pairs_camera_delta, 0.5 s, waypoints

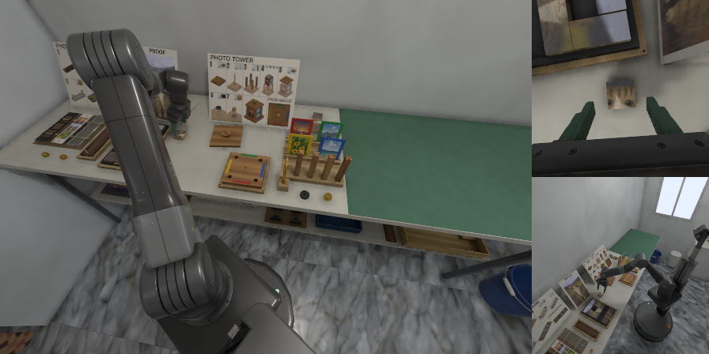R -394 -234 887, -34 49 80, 25 -78 58, 71. Camera 646, 0 -59 -81

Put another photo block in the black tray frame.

position x=-15 y=+22 z=+36
